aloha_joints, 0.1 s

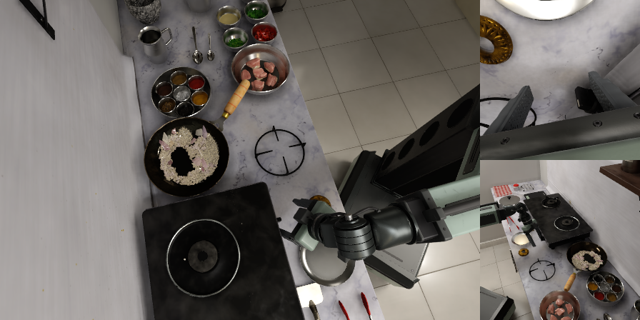R joints 43 13 -22 -76 -126, 421 -475 880, -7 -43 -90, 100 -8 -4, 85. Torso joints 611. Camera 583 -528 1665, -28 -18 -94, -52 85 -1
[0.754, 0.013, -0.379, -1.326, -2.205, 0.77, 0.611]

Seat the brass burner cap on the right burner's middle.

[0.752, 0.015, -0.382, -1.440, -2.182, 0.80, 0.610]
